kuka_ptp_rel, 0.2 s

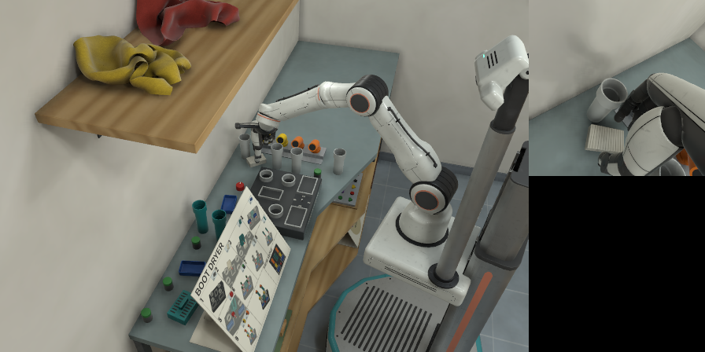R joints 2 40 86 -50 40 70, 783 -84 54, 3 11 -99, 63 -78 -7, 38, tips 22 25 176, 22 108 178, 9 62 106, -14 57 94, -30 55 84. Torso joints 494. Base. Camera -83 1137 1283, 42 -61 -67, -84 -55 -2

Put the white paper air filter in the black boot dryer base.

PTP_REL {A1 0.01, A2 1.14, A3 0.20, A4 -1.00, A5 -1.20, A6 1.91}
GRIP(38.7)
